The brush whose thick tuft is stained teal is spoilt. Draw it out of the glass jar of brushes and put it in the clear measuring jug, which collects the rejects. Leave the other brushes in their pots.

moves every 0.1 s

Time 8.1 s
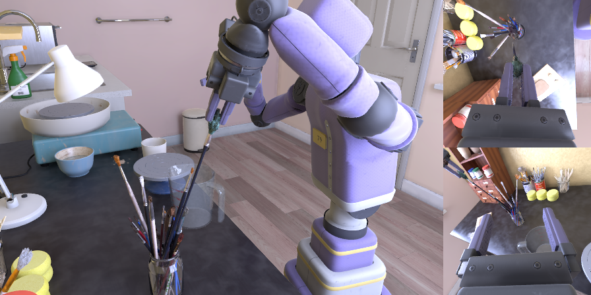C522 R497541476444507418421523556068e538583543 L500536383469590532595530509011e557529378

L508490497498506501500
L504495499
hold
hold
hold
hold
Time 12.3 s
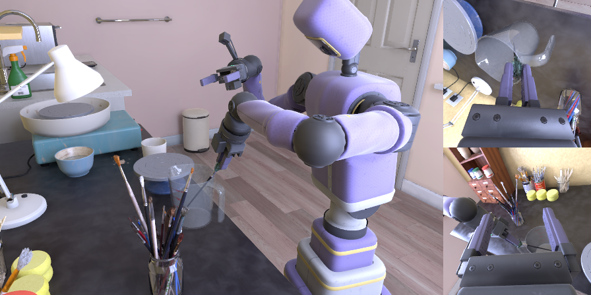C522 R496541476444507418421523556068e537583543 L501588451474589536538544419011e543547386

hold
hold
hold
L501498499
L501498498
hold
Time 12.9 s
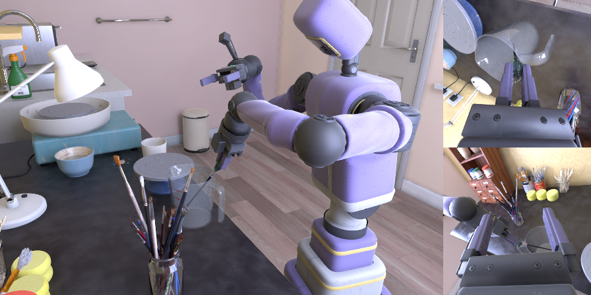C522 R496541476444507418421523556068e537583543 L501588451474589536538544419011e543547386

hold
hold
L501499500500500500519
hold
hold
L502499499
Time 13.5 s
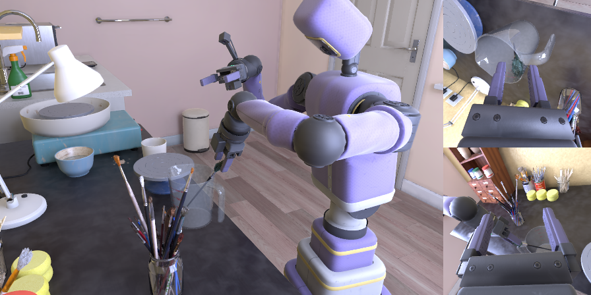C522 R496541476444507418421523556068e537583543 L501588451474589536538544419030e543546386

L503496498
L504490496
L506481493
L508472491
L508465490
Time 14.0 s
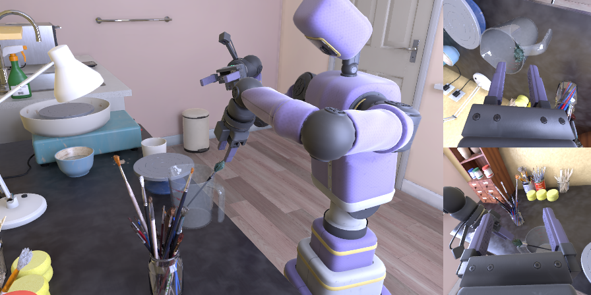C522 R496541476444507418421523556068e537583543 L504578448474589536538544419030e545543384

L507462490
L506466493
L505476495
L503486497
hold
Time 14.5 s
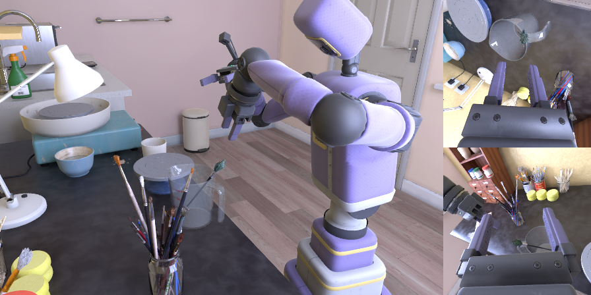C522 R496541476444507418421523556068e538583543 L505564445474589536538544419030e548536383

hold
hold
hold
hold
hold
